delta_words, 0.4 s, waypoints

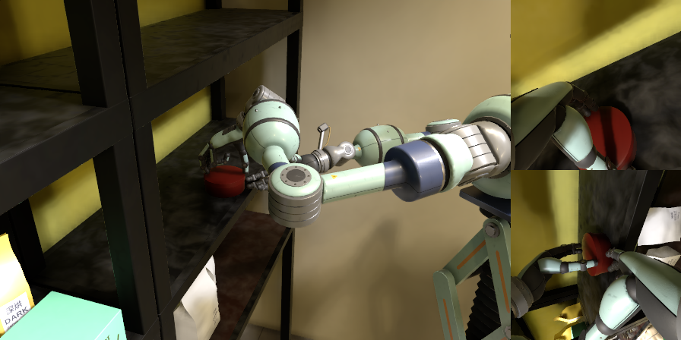R 37 492 1008, -58 -33 -75, -73 62 29, 96, tips 15 -12 123, 27 143 97, 4 133 118, -13 102 122. L -80 510 1047, -2 100 8, 100 2 -8, 84, tips 15 3 125, 24 -96 126, 6 -96 126, -10 -40 66. Camera 568, 0 44 90, 100 1 0

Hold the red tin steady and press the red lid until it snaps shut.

R right 11 up 3 away 3 tipaway 0t500500500i500500500m500500500r500500500 L right 18 up 24 near 7 tipright 1 open 7t500503500i500498500m500496500r499500500
